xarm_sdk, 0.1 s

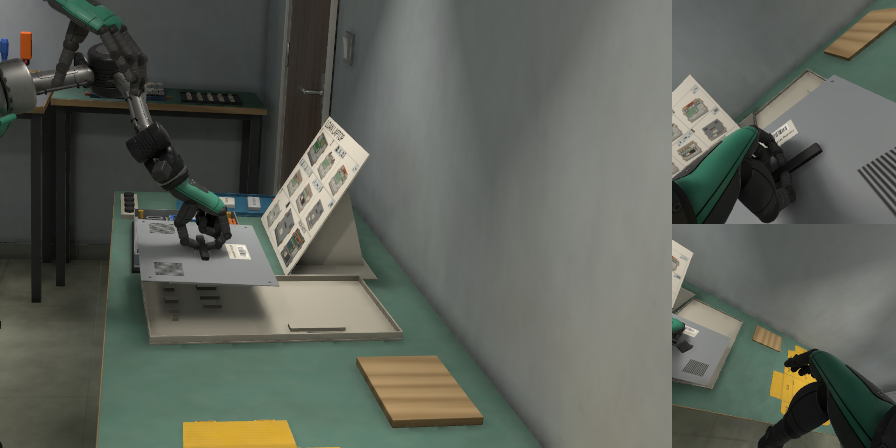R 437 -194 443, 0 0 -100, 100 0 0, 96, tips 15 -12 123, 21 106 124, 4 106 125, -13 107 122, -28 104 102. L 542 124 102, 0 0 -100, -96 -27 0, 3, tips 18 -33 108, 19 -57 109, 6 -45 63, -10 -43 56, -22 -42 51. Base. Camera 849 -1567 658, -4 96 -27, 99 6 8
right.set_servo_cartesian([437.3, -194.4, 443.3, 180.0, 0.1, 90.0])
right.set_gripper_position(850)
right.move_thumb(15.0, -12.0, 123.1)
right.move_index(21.1, 105.6, 124.2)
right.move_middle(3.9, 106.3, 125.3)
right.move_ring(-12.5, 106.7, 121.6)
right.move_little(-28.1, 104.4, 102.2)
left.set_servo_cartesian([542.3, 123.8, 101.8, 179.9, 0.1, -74.1])
left.set_gripper_position(28)
left.move_thumb(17.7, -32.7, 107.8)
left.move_index(18.8, -56.6, 109.1)
left.move_middle(6.2, -45.1, 62.6)
left.move_ring(-10.0, -43.2, 55.7)
left.move_little(-22.2, -42.0, 50.7)
base.move(0.0, 0.0, 0.0)

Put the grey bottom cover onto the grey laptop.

right.set_servo_cartesian([438.2, -195.7, 442.8, 180.0, 0.1, 90.0])
left.set_servo_cartesian([543.1, 122.7, 102.1, 179.8, 0.1, -74.1])
left.set_gripper_position(0)
left.move_thumb(18.4, -52.5, 92.9)
left.move_index(23.7, -33.3, 90.1)
left.move_middle(6.2, -45.2, 62.6)
left.move_ring(-10.3, -42.5, 55.8)
left.move_little(-21.8, -42.1, 50.7)
base.move(-19.8, 33.0, 0.0)
